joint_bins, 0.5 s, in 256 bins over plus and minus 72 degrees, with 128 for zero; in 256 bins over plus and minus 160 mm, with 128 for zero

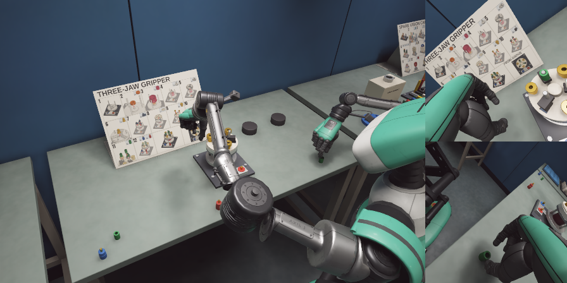R joints 107 99 -89 127 123 -73 -58, 361 -279 51, 0 0 -100, 13 99 0, 16, tips 15 25 124, 15 69 126, 6 44 74, -10 40 66, -21 39 60. L joints 123 29 -94 69 91 -66 25, 687 97 192, 0 -3 -100, -95 31 -1, 15, tips 15 -26 124, 15 -68 125, 6 -44 74, -10 -40 66, -21 -39 59. Torso joints 164. Base. Camera 107 734 840, 49 -61 -62, -77 -64 2

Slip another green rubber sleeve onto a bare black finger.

128 128 128 128 128 128 128 42 128 128 128 128 128 128 128 128 128 128 128 128 128 128 128 125 153 128 135 128 129 115 41 128 128 128 128 128 128 128 128 128 128 128 128 128 128 128 127 128 128 128
